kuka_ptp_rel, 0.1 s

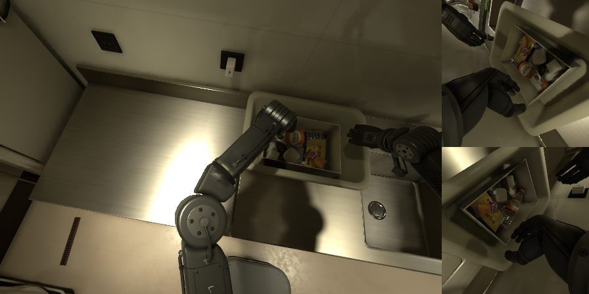R joints 104 23 -102 63 92 -61 -50, 699 -145 1049, 44 -47 -76, 25 88 -40, 26, tips 13 20 104, 18 59 105, 3 59 105, -10 60 102, -24 61 92. L joints 105 26 -106 62 107 -54 -63, 702 146 1049, 49 30 -82, -14 95 27, 27, tips 13 -20 105, 18 -59 105, 3 -59 105, -11 -59 102, -23 -61 92. Torso joints 700. Base. Camera 332 294 1666, 38 3 -92, 17 -98 5

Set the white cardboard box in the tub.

R: PTP_REL {A1 2.01, A2 1.95, A3 -0.28, A4 4.54, A5 -0.04, A6 -0.95, A7 2.51}
R: GRIP(26.7)
L: PTP_REL {A1 2.17, A2 2.11, A3 -0.38, A4 4.63, A5 -0.70, A6 -0.49, A7 2.79}
L: GRIP(27.3)
